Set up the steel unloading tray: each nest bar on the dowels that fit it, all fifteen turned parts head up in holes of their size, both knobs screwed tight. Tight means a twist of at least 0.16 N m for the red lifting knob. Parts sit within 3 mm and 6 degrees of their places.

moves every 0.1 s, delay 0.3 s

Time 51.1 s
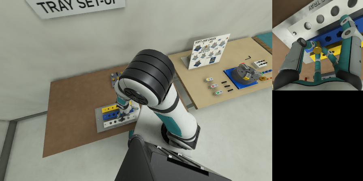C566 R479706297500600500456500590021t500482645i590471644m511514645r489516645l404469642e508547281 E518566

R501503499t500510494m493491494r506492495
R501502499t500501500i501500499m500499500r501500500
Rt500499500m501500500r500501500
Rm500501500
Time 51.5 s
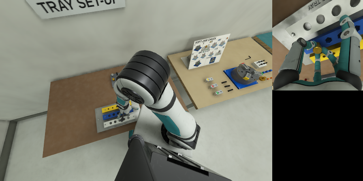C566 R480708297500600500456500590021t500482645i589471645m511515645r489516645l404469642e506548282 E518566

Rt500500499m500500499r500500499
Rt500499499m500501499r499500499
Rt500498499m501502499r498502499
Rt500498500r498502500
Rm501501500r499501500
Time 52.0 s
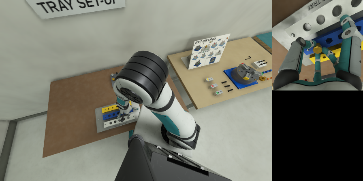C566 R480709297500600500456500590026t500480645i590471644m512517646r488518645l404469642e505549282 E518566

Rt500499501i506498497m501502501r500500501l495499497
Rt500498501i514495492m502502501r499501501l491497494
R501500500t500497501i514495491r499501501l489496491
Ri512496492l492497493
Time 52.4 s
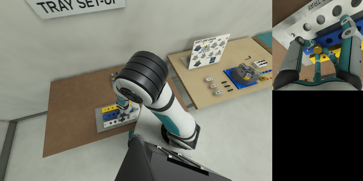C566 R480709297500600500456500590029t500478645i590471644m513518645r486519645l403469642e505549282 E518566

Rt500498501i509497493m501501501l493498494
Ri507498494l494498495
Ri505498496l495499496
Rl496499497
